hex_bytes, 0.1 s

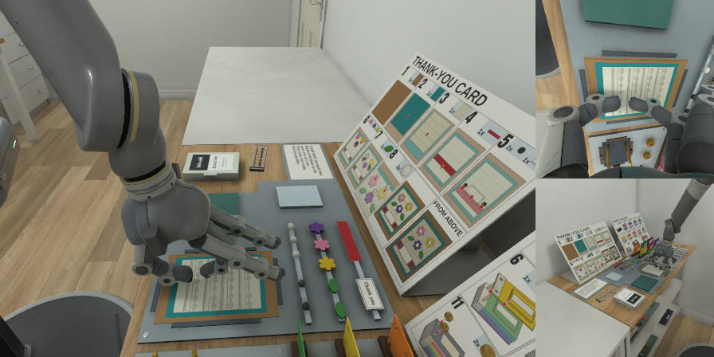R -99 412 326, 21 98 1, 98 -21 7, 11, tips 0 -18 158, 30 122 159, 0 16 160, -30 122 160. Base. Camera 436, 1 57 82, 100 -2 0

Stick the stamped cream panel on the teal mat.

8058AE82F800800800EC4800800800800800800800800800800800800800800800
